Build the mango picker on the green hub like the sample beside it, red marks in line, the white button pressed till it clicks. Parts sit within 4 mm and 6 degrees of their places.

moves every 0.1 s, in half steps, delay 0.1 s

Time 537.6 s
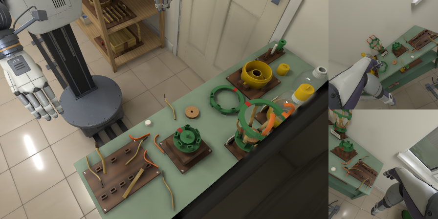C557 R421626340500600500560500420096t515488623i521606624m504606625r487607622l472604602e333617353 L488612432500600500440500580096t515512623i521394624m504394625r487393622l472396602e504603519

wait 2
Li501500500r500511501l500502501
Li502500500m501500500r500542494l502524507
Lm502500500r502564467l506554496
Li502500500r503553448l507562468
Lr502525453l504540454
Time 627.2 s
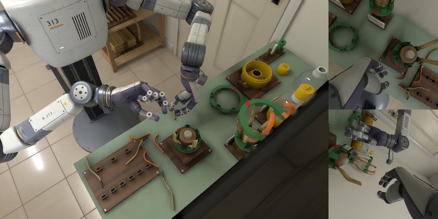C557 R495633334572508431569480570016t515531625i524562625m507563625r490541566l479539560e373658316 L510678362434565463429430502016t515469624i524437625m507437625r490460566l478461559e536646461

R453412504532508490500 L489500489501506494500
R457432488533510494500 L480502479502512488500
R465450475535514496500 L470504470500516482500
R472470464536516501500 L459504458501522476500
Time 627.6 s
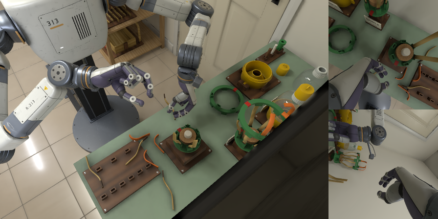C557 R486617334569519430571462559016t515531625i524562625m507563625r490541566l479539560e374653313 L508679360436569467426433506016t515469624i524437625m507437625r490460566l478461559e536646458

R479486459536518503500e503486494 L454504452502526472500
R482494455536518505500 L450504449502528468500
R482496451536518505500 L448506449502528468500
R484496450534520504500 L446506451500528470500
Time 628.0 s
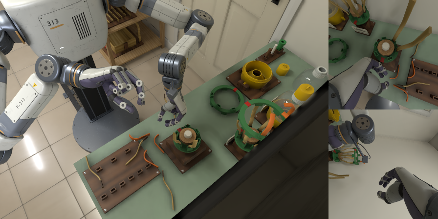C557 R481615326560538430577451539016t515531625i524562625m507563625r490541566l479539560e374650312 L499680351445581478416449520016t515469624i524437625m507437625r490460566l478461559e535647444

R486496448534520504500 L446504451500528470500
R493498445534520504500 L446506451500528468500
R497500441536520503500 L448506449502528468500
R506502436534520502500 L448506451502528470500
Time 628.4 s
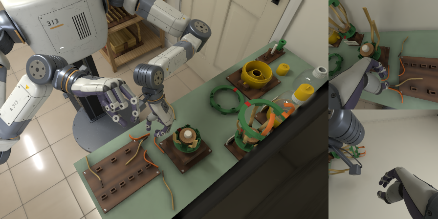C557 R478615314548558435583446513016t515531625i524562625m507563625r490541566l479539560e375648311 L488682340463592489413469538016t515469624i524437625m507437625r490460566l478461559e528647424

R515502431534520502500 L446506451502528470500
R521500428534520504500 L448506453500528470500e463478427
R524494426534522502500 L448508451500528470500
R523492432530520502500 L448508453500526470500
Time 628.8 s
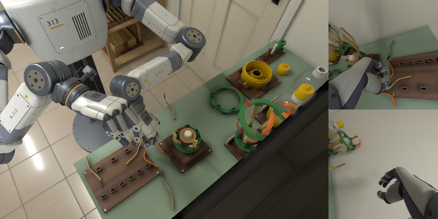C557 R481616302540572443584447492016t515531625i524562625m507563625r490541566l479539560e379646311 L479683332479598495416485553016t515469624i524437625m507437625r490460566l478461559e523644412

R520492440528516502500 L447510455502526470500
R516492454520512501500 L455514460501522474500
R510494469514508500500 L464522467501520480500
R506496485506506499500 L476530479500512486500
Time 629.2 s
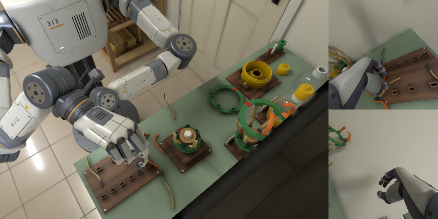C557 R484615291534581453583451474016t515531625i524562625m507563625r490541566l479539560e386642311 L470686324497600498425499566016t515469624i524437625m507437625r490460566l478461559e514641400

L487532488499508492500
L495528495
L500522500
L500512500
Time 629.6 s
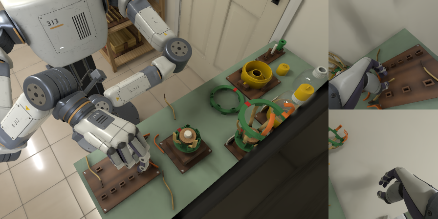C557 R485615290533582454582451471016t515531625i524562625m507563625r490541566l479539560e387641311 L468692321503600498428503570016t515469624i524437625m507437625r490460566l478461559e510644397

hold
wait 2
L500508502
L502516502e500500500
L502524502500498500500
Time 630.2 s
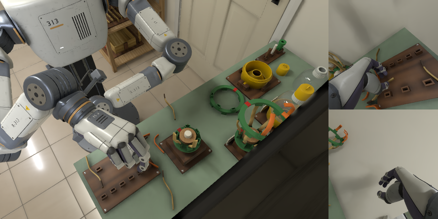C557 R485615290533582453582451471016t515531625i524562625m507563625r490541566l479539560e387641311 L468693322502600498428503570016t515469624i524437625m507437625r490460566l478461559e510644397

L502526500
L500526500
L500522500
L500516500
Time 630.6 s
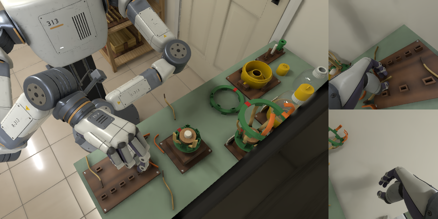C557 R485615290533582453582451471016t515531625i524562625m507563625r490541566l479539560e387641311 L468698322502600498428503569016t515469624i524437625m507437625r490460566l478461559e509646398

L500510500
L500506500
L500504500t500495500i500504500m500505500
hold
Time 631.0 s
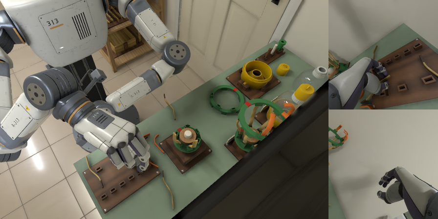C557 R485615290533582453582451471016t515531625i524562625m507563625r490541566l479539560e387641311 L468700322502600498428503569016t515469624i524437625m507437625r490460566l478461559e509647398

Lt500495500m500505500
Lt501494499i500504500m500505500
Lt501494499i500504500m500505500
Lt501494499i500504500m500505500
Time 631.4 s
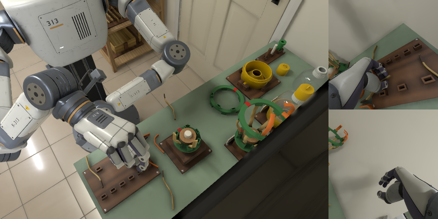C557 R485615290533582453582451471016t515531625i524562625m507563625r490541566l479539560e387641311 L468700322502600498428503569008t514465625i524441625m507443625r490460566l478461559e509647398

Lt500495500i500504500m500505500
Lt500501500i500504500m499500500
Lt500499499i500501500m500502499
Lt503477490i497510495m499512493r500500499l501499499
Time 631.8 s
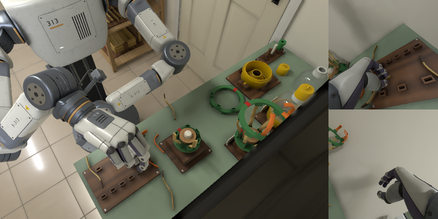C557 R485615290533582453582451471016t515531625i524562625m507563625r490541566l479539560e387641311 L468700322502600498428503569001t515462625i524445626m507447626r490460566l478461559e509647398

Lt506457474i495520489m498522486r500500497l501500497
Lt510446458i494527484m496527480
Lt510448459r500500497l501500497
Lt510449460m497527480r500500497l501500497
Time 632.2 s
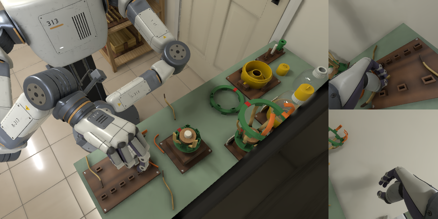C557 R485615290533582453582451471016t515531625i524562625m507563625r490541566l479539560e387641311 L468700322502600498428503569000t515459623i523447625m507448625r490460563l479461557e509647398

Li495527484
Lt509450461r500500497l500500498
hold
Lm497528480r499500497l500499498
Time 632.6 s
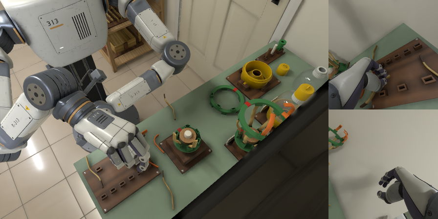C557 R485615290533582453582451471016t515531625i524562625m507563625r490541566l479539560e387641311 L468700322502600498428503569000t515459623i523446625m506448625r491460559l479461554e509647398

R502502498500498500500 L502498500
R504508497500494502500 L502494500
R509518493499488504500 L500480500r500499499l500499499
R515528492499482506500 L500464500
R522536489499476508500 L502442500496500501500
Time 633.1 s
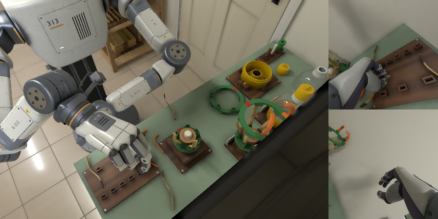C557 R486616290534582455584452475016t515531625i524562625m507563625r490541566l479539560e387642311 L468699322502600498428503569000t515459623i523446625m506448625r490460558l479460552e509647398

R526544487499470510500 L508424501492502503500r500499499l500499499e522464505
R526544487497468510500 L514408504485502506500e534460516
R524540487497470510500 L517398506477504507500e543462528
R519532490499476508500 L523392507468506510500t509451462r500499499e549468541
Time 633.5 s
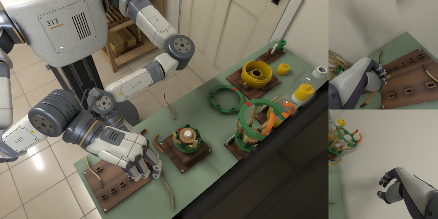C557 R491624287537584460590457492016t515531625i524562625m507563625r490541566l479539560e386643311 L469685322500600492428506569000t515459623i523446625m506448625r490458557l478459551e513641399

R515522494499484504500 L527392509466506512500e550474549
R508512497500492502500 L531392510464504514500e549476555
L531396510464502516500e544482554
L531400508464502516500e541486556
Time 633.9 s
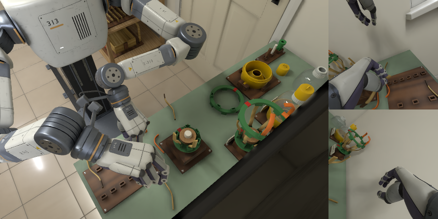C557 R494629286538585464592461503016t515531625i524562625m507563625r490541566l479539560e386643312 L474663323492595470430516569000t515459623i523446625m506448625r490458556l478458551e523635408

R500500500 L535406509464500516500e537492557
L537416509463498518500e533498559
L541428509465496520500
L545442510467496522500
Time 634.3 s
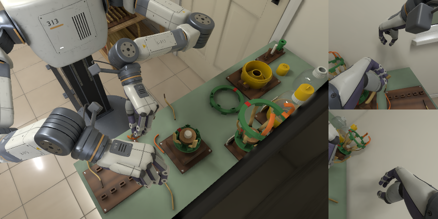C557 R494629286538585464592461503016t515531625i524562625m507563625r490541566l479539560e387643312 L481644323482583448427525564000t515459623i523446625m506448625r490458556l478458551e530633419

L549456510469494524500
L555474511470494526500
L559488510472494529500
L561498510474494529500e509532570
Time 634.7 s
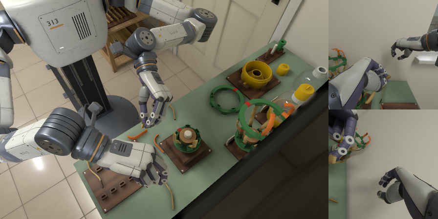C557 R494629286538585464592461503016t515531625i524562625m507563625r490541566l479539560e387643312 L491633325471564429420525555000t515459623i523446625m506448625r490458556l478458551e535639435

L565502510474492529500e507532571
L569504513474492529500e501532569
L573506513472492529500e497536568
L577510512472492527500e492538563
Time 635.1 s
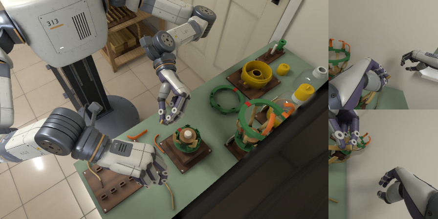C557 R494629286538585464592461503016t515531625i524562625m507563625r490541566l479539560e387643312 L502633326465547419414518548000t515459623i523446625m506448625r490458556l478458551e536644445

L579516512472492527500e488540559
L583524513472492527500e483542556
L591536514472492529500t508451463i494527484m497528479r499499500e477548552
L589546511474494527500e473552541
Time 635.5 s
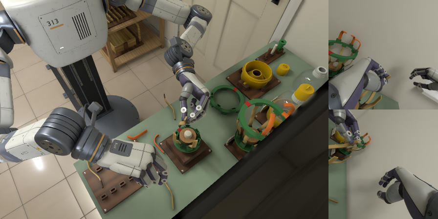C557 R494629286538585464592461503016t515531625i524562625m507563625r490541566l479539560e387643312 L518635328462524411409510541000t515459623i523446625m506448625r490458556l478458551e534651457

L579554510477496523500e470556528
L560552508484496516500
L538544505489496511500
L520532503
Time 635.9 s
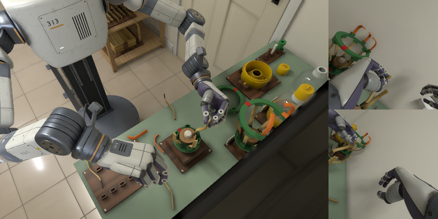C557 R494629286538585464592461503016t515531625i524562625m507563625r490541566l479539560e387643312 L534644330463504407407501537000t515459623i524447625m506448625r489457556l478458551e529661464

L508522501
L502512500
hold
hold
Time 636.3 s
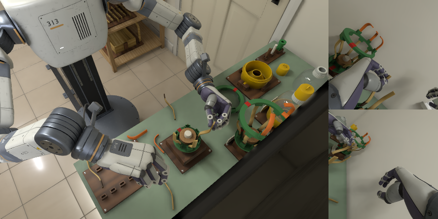C557 R494629286538585464592461503016t515531625i524562625m507563625r490541566l479539560e387643312 L536648331464501407407500536000t515459623i524447625m506448625r489457556l478458551e526665464

hold
L500500500
L500500500498500500500
L500500500496498498500
L498502500495498493500
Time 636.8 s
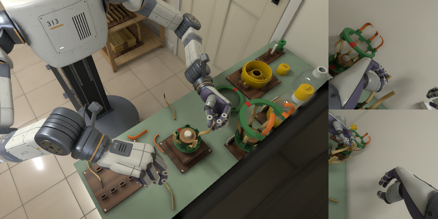C557 R494629286538585464592461503016t515531625i524562625m507563625r490541566l479539560e387643312 L536648331464500407407500536000t515459623i524447625m506448625r489457556l478458551e526666464

L498502500495496493500
L498502498497498496500
L500502500
L500504500
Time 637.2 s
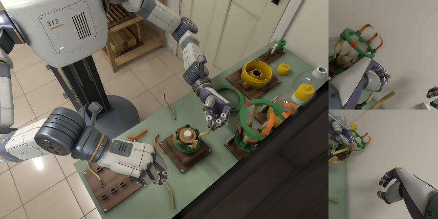C557 R494629286538585464592461503016t515531625i524562625m507563625r490541566l479539560e387643312 L536649330465499406406505534000t515459623i524447625m506448625r489457556l478458551e523670463

L500508500
L500508500
L500510500
L500510500
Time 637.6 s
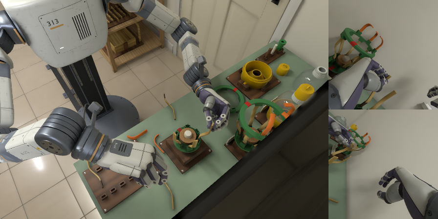C557 R494629286538585464592461503016t515531625i524562625m507563625r490541566l479539560e387643312 L536650331465499406406505534000t515459623i524447625m506448625r489457556l478458551e522671464

L500512500
L500510500
L500512500
L500512500
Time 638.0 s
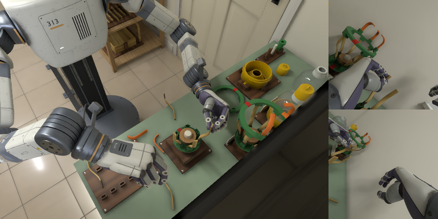C557 R494629286538585464592461503016t515531625i524562625m507563625r490541566l479539560e387643312 L536652331465499406406505534000t515459623i524447625m506448625r489457556l478458551e521672464

L500514500
L500512500
L500512500
L500510500
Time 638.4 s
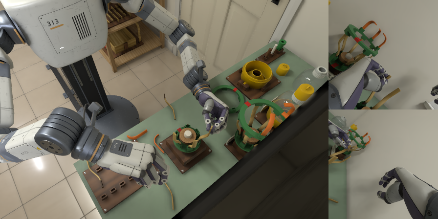C557 R494629286538585464592461503016t515531625i524562625m507563625r490541566l479539560e387643312 L536654331466499406406505534000t515459623i524447625m506448625r489457556l478458551e520674464

Lt507452464
L500504500
L500502500
hold
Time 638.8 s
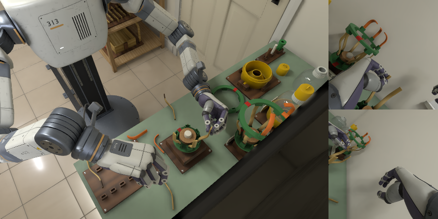C557 R494629286538585464592461503016t515531625i524562625m507563625r490541566l479539560e387643312 L536656331465499406406505534000t515459623i524447625m506448625r489457556l478458551e519674464

hold
R502504512500496502500t500499500 Lt502472486i496514493m498516491
R502508529501492504500 Lt499500500i500501500m500501500
R507510557503488508500 Lt500502500i501498500m500498500
R508506576505486511500 Lt500504500i502496500m499496500
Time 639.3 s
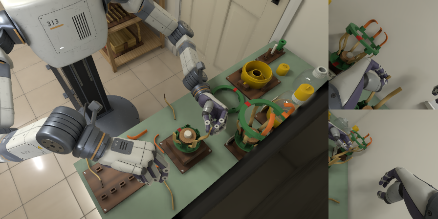C557 R494630290537586466592462506017t515531625i524562625m507563625r490541566l479539560e387644312 L536656331465499406406505534000t514461624i522446625m507447626r489457556l478458551e519675464

R510502580505484511500 Lt500506500i501492500m500491499r500501502l500501501
R507496571505486511500 Lt500507500i500491500m499491499r500500504l501503503
R506496565505486511500 L501500504t501505501i500495501m500494500r500501505l501502505
R506496563505486509500 L503498508r500501503
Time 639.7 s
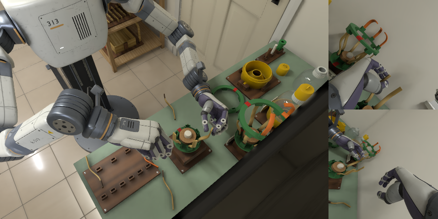C557 R495631303535589471594468514017t515530625i524562625m507563625r490541566l479539560e390643312 L536656331465499406406505534012t514467624i524439625m507439625r490458558l478460552e519675464

R508496564505486509500 L506494517r501503504l500500502
R508494566505488509500 L509486523500500498500m500501500r500502504l500499503
R508494566505488509500 L512478530501498496500
R508496564505486509500 L514470534501496490500r500500502l500500503
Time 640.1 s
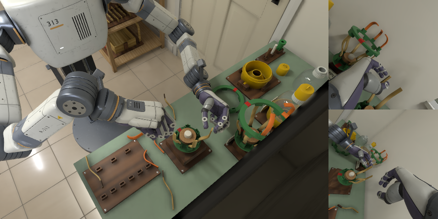C557 R497630318531593478594474522017t515530625i524562625m507563625r490541566l479539560e396640314 L537654334466499406406506534016t515469624i524437626m506437625r490460564l478460557e520672468

R508496564505486511500 L516466536504494482500r500500502e520466535
R508496566505486511500 L519466537507492477500
R508498566505488509500 L521470539508490471500
R508500566505488509500 L521476541508488467500l501500501
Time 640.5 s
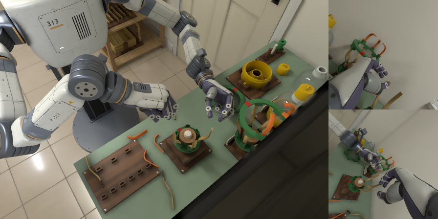C557 R498629331526595483593479530017t515530625i524562625m507563625r490541566l479539560e402638316 L541648341470506405406516530016t515469624i524437626m506438625r490460566l478461559e524666475

R506500563505488509500 L521480541509488463500
R508502564505486509500 L521480539509488463500
R508502564505486509500 L523482539509488463500
R509506568505486511500 L523480539509486465500
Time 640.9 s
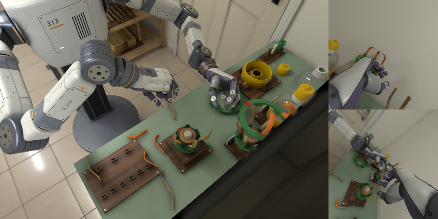C557 R500630344522597489591484538017t515530625i524562625m507563625r490541566l479539560e408637319 L546644349481518403411537524016t515469624i524437626m506438625r490460566l479461560e524662482

R509518584506484513500 L521482541509486465500e499476536
R512536598506480513500 L521480541509488465500
R512560598506480513500 L521480541509488463500
R509580586506482513500 L521482539509488465500
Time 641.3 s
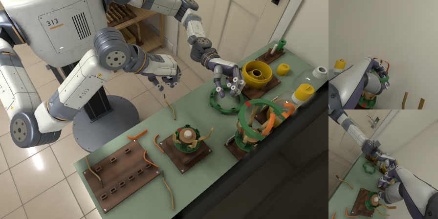C557 R501633358516599494588489546017t515530625i524562625m507563625r490541566l479539560e414637323 L550641356494526404419555520016t515469624i524437626m506438625r490460566l479461560e524658488

R506580561505488509500 L520486535508488469500
R505568541503492506500 L517486528508490473500
R504560529501494504500 L511490522505492478500
R503560527501494504500 L506494515502496486500
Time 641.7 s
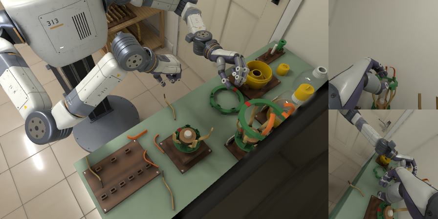C557 R503649373509600498584493554017t515530625i524562625m507563625r490541566l479539560e417646329 L555638364509531405433572517016t515469624i524437626m506438625r490460566l479461560e523655494

R503560527502494502500 L503498506501498494500
R503560525502496502500
R503562523502496502500
R503562521502496502500 L500500500
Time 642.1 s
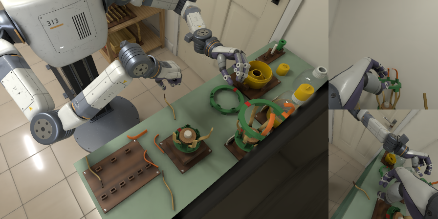C557 R503659377507600499582494557017t515530625i524562625m507563625r490541566l479539560e417651331 L556637365512532406436575517016t515469624i524437626m506438625r490460566l479461560e523655495

R501562520502496502500
R502562518502496502500
R502562518502496502500
R502564518502496502500
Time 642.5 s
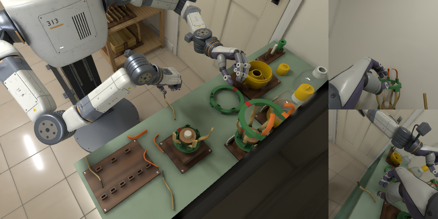C557 R504673382505600501580495559017t515530625i524562625m507563625r490541566l479539560e415659334 L556637365512532406436575517016t515469624i524437626m506438625r490460566l479461560e523655495

R502572518502496502500
R502582518501496504500
R502574514
R501556508
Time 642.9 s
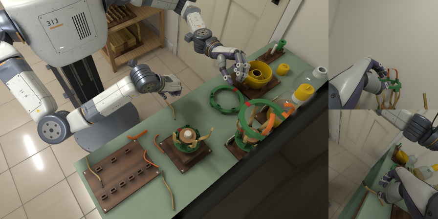C557 R504686385503600502579496561017t515530625i524562625m507563625r490541566l479539560e413664337 L555637365512532406436575517016t515469624i524437626m506438625r490460566l479461560e523655495

R501536504
R500522500 L500500500
R500510500
hold
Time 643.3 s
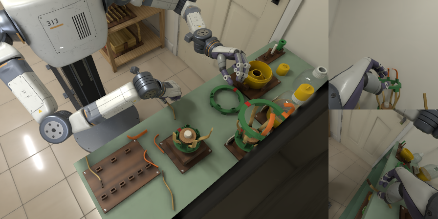C557 R504695386503600502579497562017t515530625i524562625m507563625r490541566l479539560e412668339 L555637365512532406436575517016t515469624i524437626m506438625r490460566l479461560e523655495

hold
hold
R500506500
R500514500
R500524500
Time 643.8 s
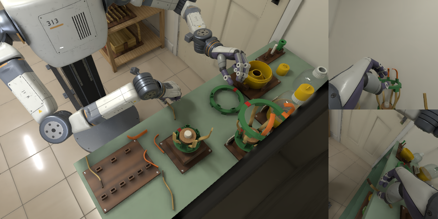C557 R504695386503600502579497562017t515530625i524562625m507563625r490541566l479539560e412668339 L556637365512532406436575517016t515469624i524437626m506438625r490460566l479461560e523655495

R500526500
R500524500
R500520500
R502516500
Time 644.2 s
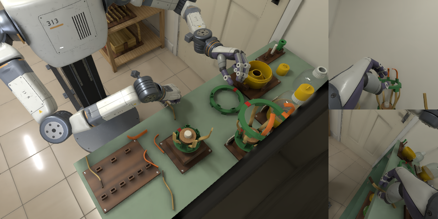C557 R504700386503600502579497562017t515530625i524562625m507563625r490541566l479539560e411670340 L556638365512532406436575517016t515469624i524437626m506438625r490460566l479461560e523655495

R502512500
hold
hold
Rt500506500i500495500m499495500
R500504500
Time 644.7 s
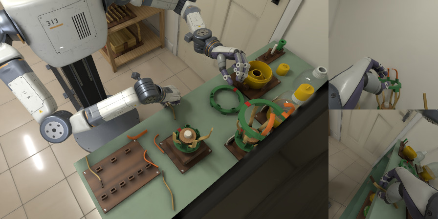C557 R504702386503600502579497562017t515530625i524562625m507563625r490541566l479539560e410670341 L555637365512531406436575517016t515469624i524437626m506438625r490460566l479461560e523655495

Rt500507500i500495500m500495500
Rt500507499i500494500m500495500
Rt500507499i500495500m500495500
Rt500507499i500494500m500495500
